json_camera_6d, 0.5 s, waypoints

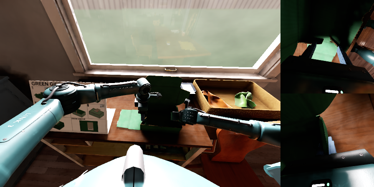R 235 154 648, 5 25 97, 100 7 -7, 9. L 17 121 599, 2 74 67, -6 67 -74, 68. Base. Camera 573, 0 -74 -67
{"right": {"position": [0.235, 0.154, 0.648], "rotation": [0.081, -0.967, 0.241, 0.995, 0.067, -0.069], "gripper": 0.009}, "left": {"position": [0.017, 0.121, 0.599], "rotation": [0.998, 0.028, -0.056, -0.061, 0.671, -0.739], "gripper": 0.068}, "base": [0.000, 0.000, 0.000]}

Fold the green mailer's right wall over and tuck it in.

{"right": {"position": [0.242, 0.155, 0.650], "rotation": [0.078, -0.973, 0.215, 0.995, 0.064, -0.075], "gripper": 0.000}, "left": {"position": [0.015, 0.106, 0.583], "rotation": [1.000, -0.017, 0.013, 0.021, 0.671, -0.741], "gripper": 0.030}, "base": [0.000, 0.000, 0.000]}
